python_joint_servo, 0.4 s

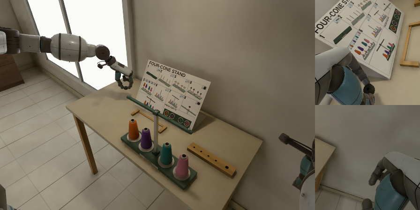R joints 87 68 -79 90 66 -49 28, 776 -497 242, -1 -1 -100, 100 0 -1, 20, tips 24 30 133, 25 87 135, 9 54 93. L joints 62 69 -62 88 89 -39 -25, 696 470 112, 1 2 -100, -82 57 0, 9, tips 21 -38 153, 23 -80 154, 9 -54 82. Torso joints 521. Base. Camera 204 -492 789, 49 62 -61, 79 -61 1
right.servo_j([1.526, 1.190, -1.385, 1.563, 1.154, -0.855, 0.491])
right.gripper.move(0.020)
right.move_thumb(0.024, 0.030, 0.133)
right.move_index(0.025, 0.087, 0.135)
right.move_middle(0.009, 0.054, 0.093)
left.servo_j([1.078, 1.199, -1.084, 1.543, 1.557, -0.689, -0.441])
left.gripper.move(0.009)
left.move_thumb(0.021, -0.038, 0.153)
left.move_index(0.023, -0.080, 0.154)
left.move_middle(0.009, -0.054, 0.082)
torso.move(0.521)
base.move(0.000, 0.000, 0.000)

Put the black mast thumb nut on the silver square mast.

right.servo_j([1.527, 1.189, -1.385, 1.563, 1.153, -0.856, 0.491])
right.gripper.move(0.021)
right.move_thumb(0.024, 0.029, 0.133)
right.move_middle(0.009, 0.054, 0.092)
left.servo_j([1.070, 1.324, -1.064, 1.813, 1.510, -0.726, -0.311])
left.gripper.move(0.000)
left.move_thumb(0.022, -0.047, 0.150)
left.move_index(0.024, -0.071, 0.152)
left.move_middle(0.009, -0.055, 0.080)
